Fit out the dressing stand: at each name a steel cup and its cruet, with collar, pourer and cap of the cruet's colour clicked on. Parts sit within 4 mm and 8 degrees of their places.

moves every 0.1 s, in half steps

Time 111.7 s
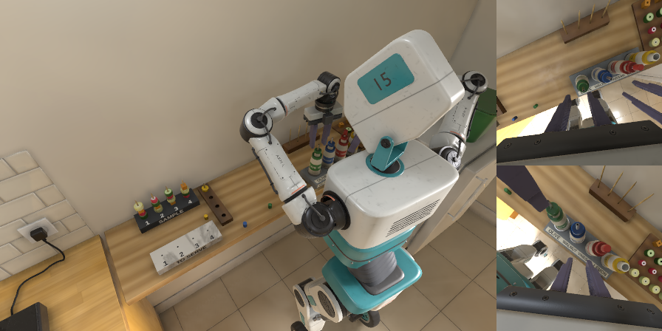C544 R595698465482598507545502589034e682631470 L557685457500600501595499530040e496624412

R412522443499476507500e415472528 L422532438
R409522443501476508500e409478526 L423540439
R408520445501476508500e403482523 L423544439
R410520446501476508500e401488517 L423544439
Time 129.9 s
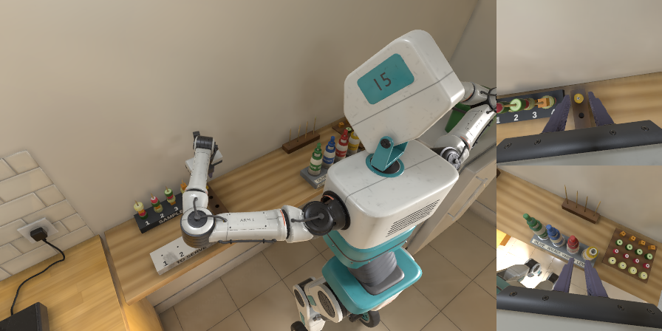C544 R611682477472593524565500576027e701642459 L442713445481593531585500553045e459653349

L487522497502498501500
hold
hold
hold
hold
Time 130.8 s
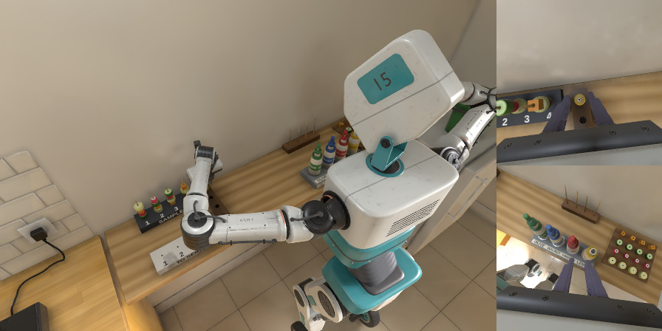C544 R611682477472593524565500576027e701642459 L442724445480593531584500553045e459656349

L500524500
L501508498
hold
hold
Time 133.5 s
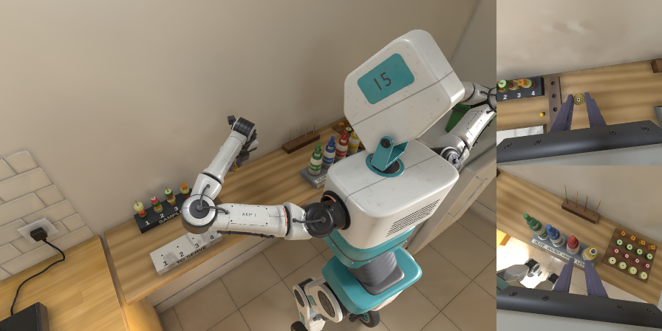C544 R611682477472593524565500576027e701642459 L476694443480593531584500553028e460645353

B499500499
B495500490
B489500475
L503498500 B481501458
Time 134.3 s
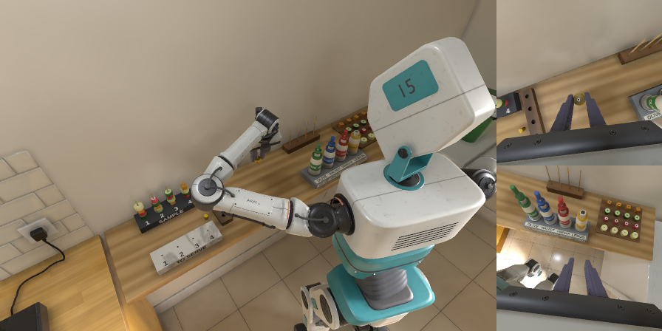C544 R640682456478593530581500559027e722642421 L501694455488593536595500531028e464645370

B480501455
L498500499 B487500470
R498500504 B494500487
R496500505 L496502500
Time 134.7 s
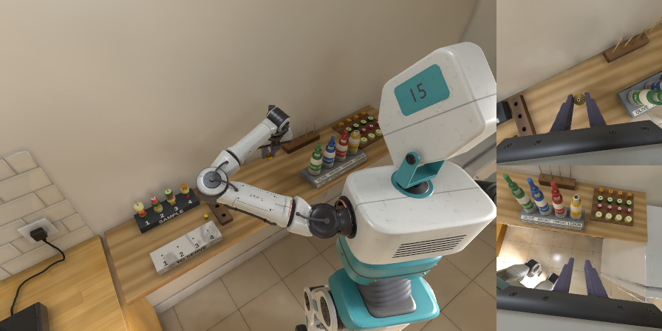C544 R649682447481593532585500552027e729643402 L510694457491593537597500524028e467645377

hold
hold
L503498499500498500500
hold
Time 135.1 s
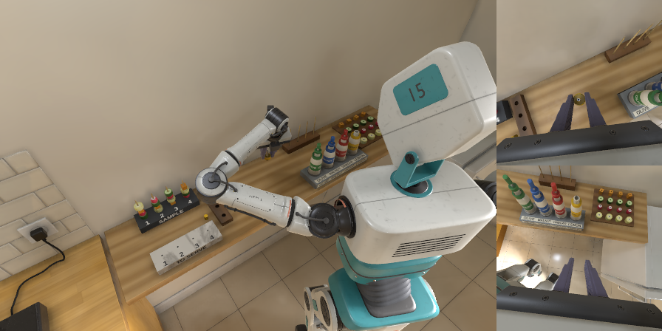C544 R648682448481593532585500552027e728642403 L509694457491593537597500525028e467645376

L500500500
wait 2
L522496509500504500500
L547490516500508500500
L570486525500512500500
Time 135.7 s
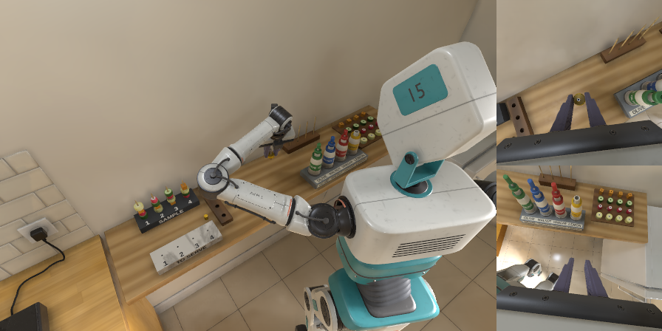C544 R648682448481593532585500552027e728642403 L514693459492593537598500522028e468643380

L586482532500516500500
L594480535500518500500e545460567
L597480536501518498500e550462565
L597480536501518498500e553468562
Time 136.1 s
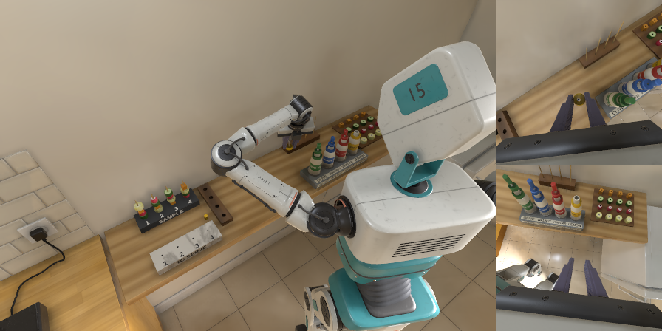C544 R648682448481593532585500552027e728642403 L535689466496593537600500509028e478634395

L597480536501520498500e558474561
L597480536503520499500e561476558
L596480536503518499500e565478554
L596480536501518498500
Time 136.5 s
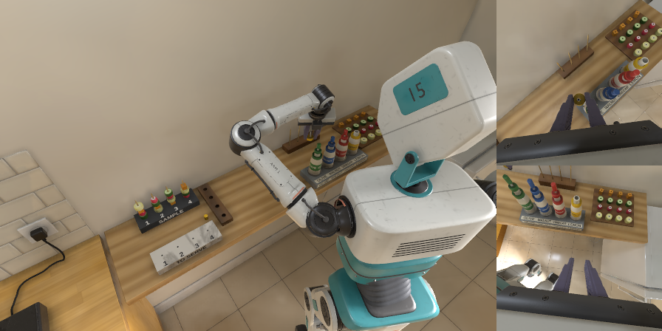C544 R648682448481593532585500552027e728642403 L556685474502593537600500495028e492629409

L597480536500518500500
L597482536500518500500
L596482536503518499500
L596482536503518499500
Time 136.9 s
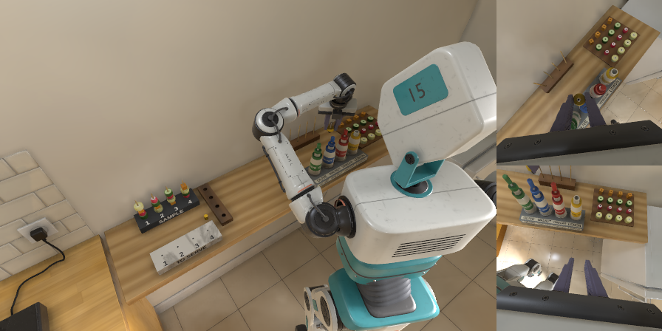C544 R648682448481593532585500552027e728642403 L578681482507593536598500481028e509627419

L596486536503518499500
L596504534501518498500e581504528
L590522533501518498500
L578534531503514499500
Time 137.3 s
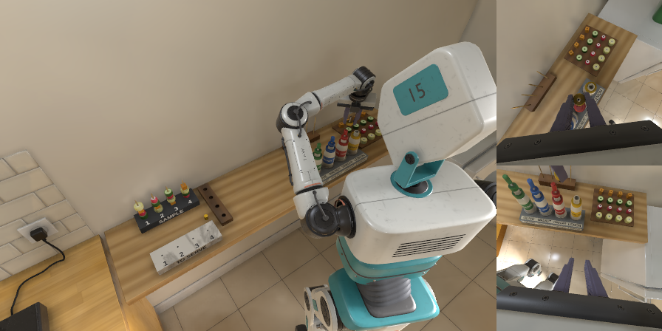C544 R648682448481593532585500552027e728642403 L600681490512593534594500467028e528628426

L563538525503512499500
L541534516
L519528507502504501500
L506518502
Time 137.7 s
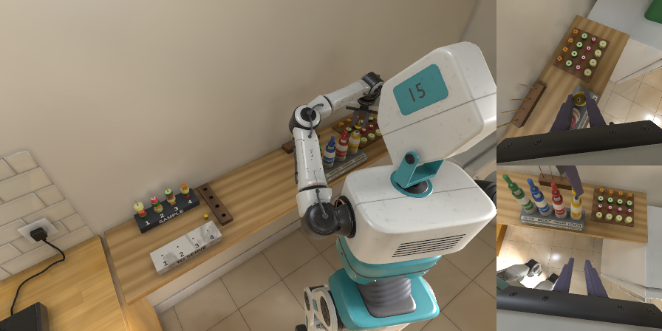C544 R648682448481593532585500552027e728642403 L609689494514593535592500461028e537633429

hold
hold
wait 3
L500504500
L500510500
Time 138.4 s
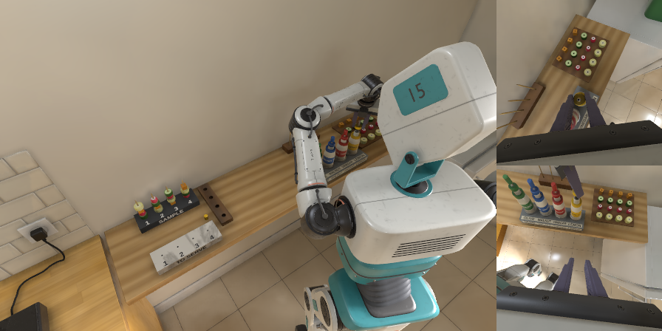C544 R648682448481593532585500552027e728642402 L610690494514593535592500461028e537633430

L498518499
L498524499
L500530500498500499500
L500534500496500500500
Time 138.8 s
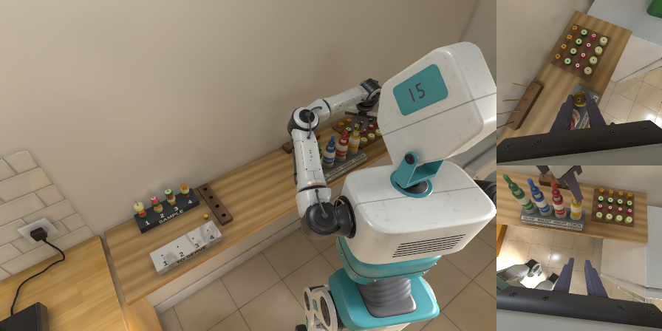C544 R648682448481593532585500552027e728642402 L609695494515593534592500461028e536636430

L498528499
L496534499495500502500
hold
L499530497
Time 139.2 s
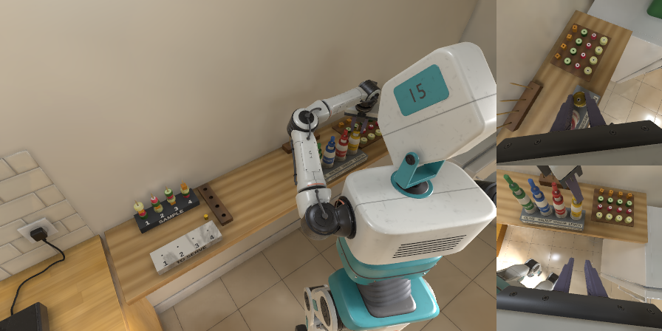C544 R648682448481593532585500552027e728642402 L609696494515593534592499461028e536636431

L499516497497500503500
L501500498499500502500
L500490500500500500500
L500484500
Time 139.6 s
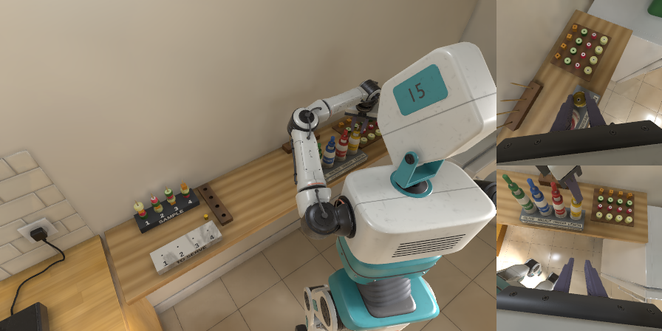C544 R648682448481593531585500552027e728642403 L610695494515593534592500461028e536636430

L500484500
hold
hold
L500498500
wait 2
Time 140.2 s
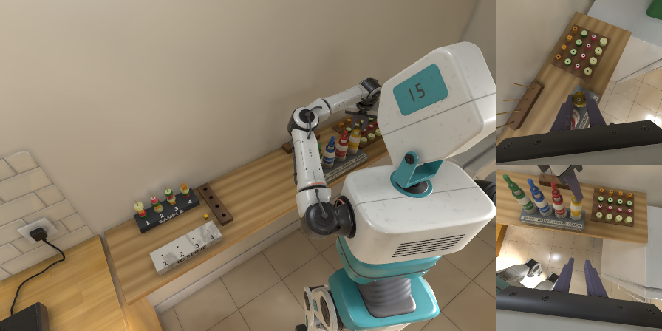C544 R648682448481593532585500552027e728642403 L610693494515593535592500461028e536635430

hold
L500504500
L500510500
L500514500
L500512500
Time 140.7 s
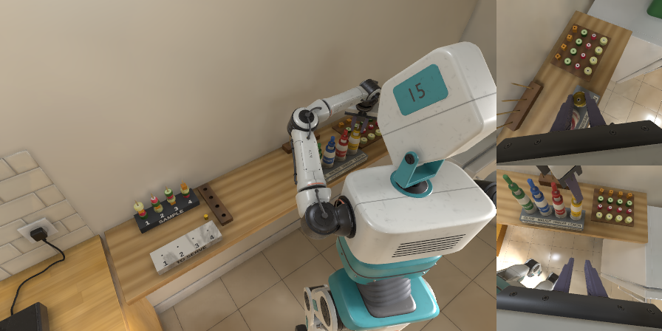C544 R648682448481593532585500552027e728642403 L610695494515593535592500461028e536636431

hold
hold
L500504500500500500512
hold
hold
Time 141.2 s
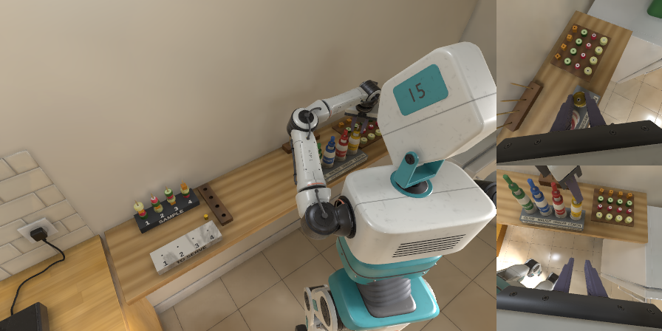C544 R648682448481593532585500552027e728642402 L610696494515592535592500461036e536636431

hold
hold
hold
L499488497
L494464498
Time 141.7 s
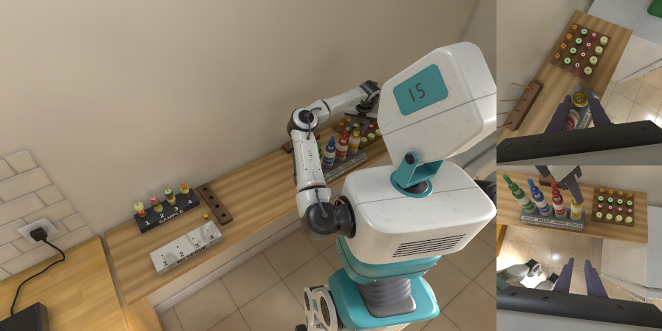C544 R648682448481593532585500552027e728642402 L610695494515593535592500461040e536636430

L477448493500492500500
L450446485498484499500
L426456475498476499500
L409468469498470499500e430466470
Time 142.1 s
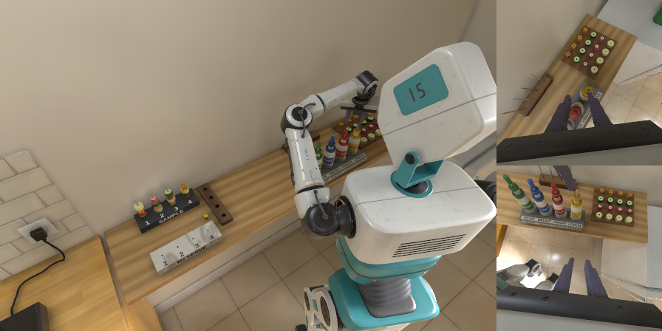C544 R648682448481593532585500552027e728642402 L599684490511593536596499472040e528630427

L400482465496468499500e425470466
L399496462496466499500e423482465
L399504462496466499500
L397508462496466500500
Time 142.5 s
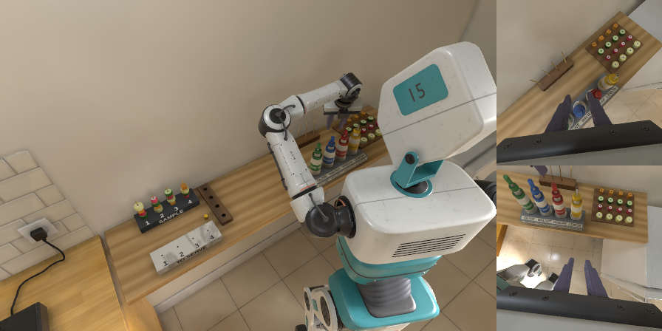C544 R648682448480593532585500552027e728642402 L577682482504593537600497498040e510625419

L400514460496466500500
L402522459496468499500
L403528457496468499500
L403530457497466501500e441508453
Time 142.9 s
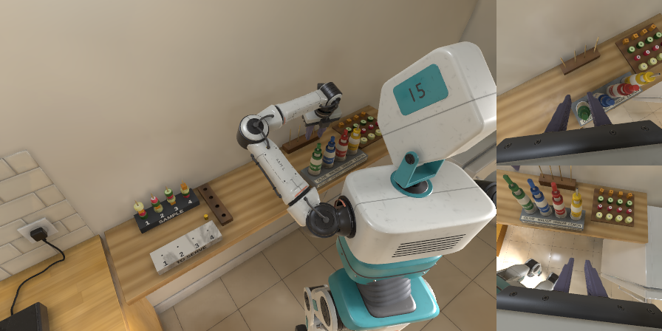C544 R648682448480593532585500552027e728642402 L555686473496594534597496523040e494627409

L405528456497466501500
L405528456496468499500
L404528456496468499500
L406530454496468500500
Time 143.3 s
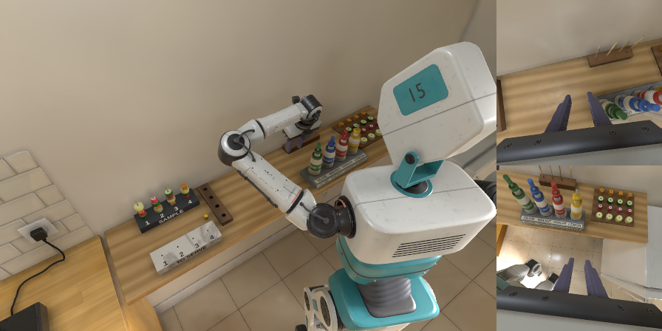C544 R648682448481593532585500552027e728642402 L533693463488594531588496547040e481632397

L407528453496468500500e454524441
L408528451496466499500
L408528451498466499500
L408528451497468501500
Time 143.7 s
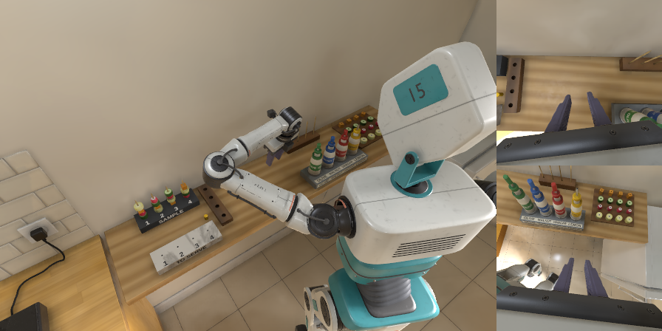C544 R648682448480593532585500552027e728642402 L512699452482595525573496568040e470639383

L408528449496468500500
L408528449496468499500
L409528447498468499500
L412528446497466501500
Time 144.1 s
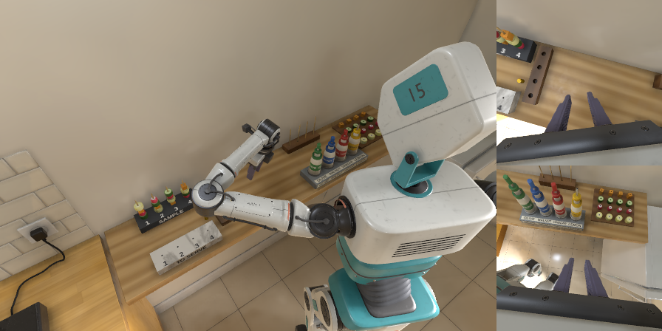C544 R648682448481593532585500552027e728642402 L492706441478596519554496584040e464651367

L412528446496466500500
L412528446496468500500
L412528444498468499500
L412528444498468499500
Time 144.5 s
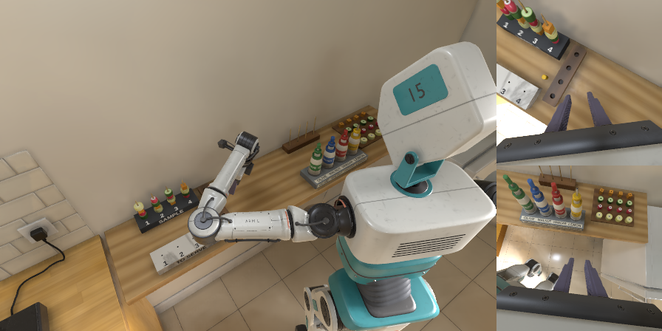C544 R648682448481593532585500552027e728642402 L472712428475596510531498595040e462662352

L413528442497468501500
L415528443497466501500e510540452
L421528445498468499500e511538461
L429528451498474499500e511532466
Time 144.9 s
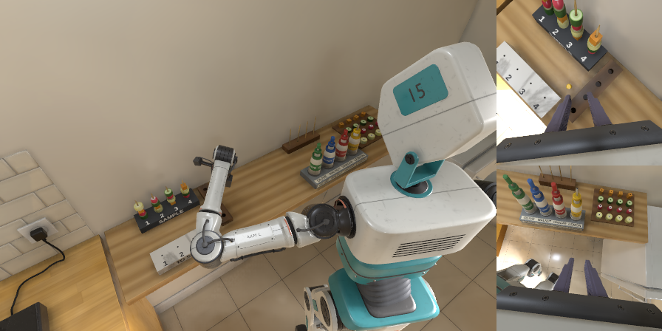C544 R648682448481593532585500552027e728642402 L453718415475597503506499600040e464671341

L448528462497480501500
L471528480499488502500
L488522493
L496510499
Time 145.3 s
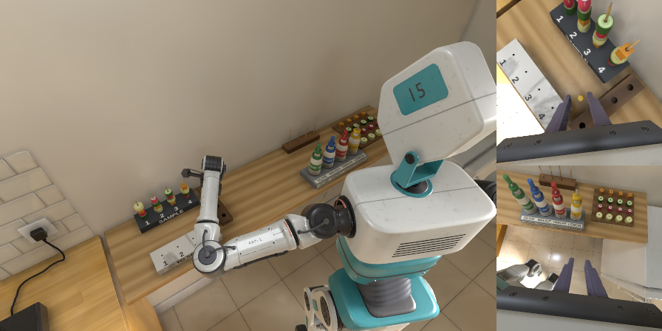C544 R648682448481593532585500552027e728642402 L445724410474597499496500600040e466674337

hold
hold
L501516503500500500494
L501530503
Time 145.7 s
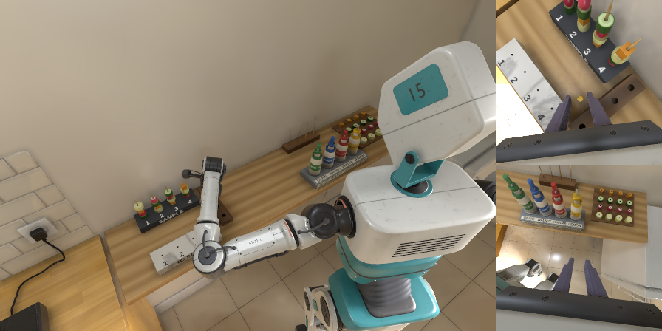C544 R648682448481593532585500552027e728642402 L445726410474597499496500600040e466674337

L502532501
L502526501500500500500
L500514500
hold
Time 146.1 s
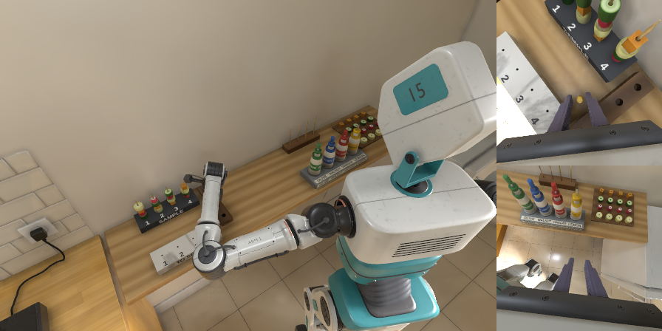C544 R648682448481593532585500552027e728642402 L445732410474597499496500600034e466674336

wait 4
L500500500500500500466
hold
hold
hold
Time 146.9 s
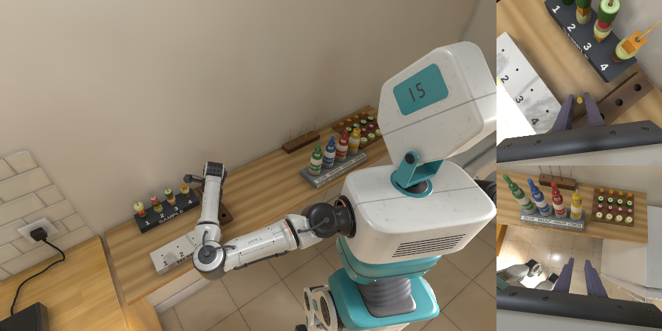C544 R648682448481593532585500552027e728642402 L445731410474597499496500600015e466674336

hold
hold
L504490501
L509468504500502500500
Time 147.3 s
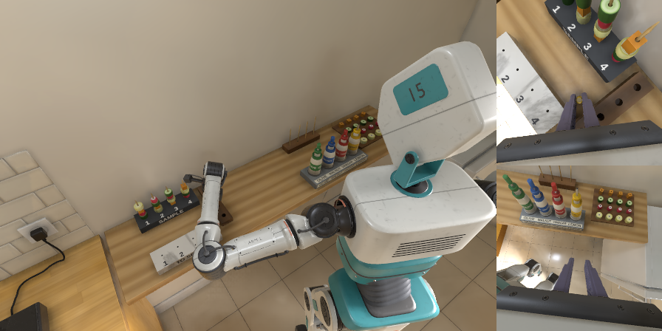C544 R648682448481593532585500552027e728642402 L446731410474597499496500600014e466673336

L528456515500510500500
L558454532500522500500e492488527
L578458542498528499500e488480541
L585462546498530499500
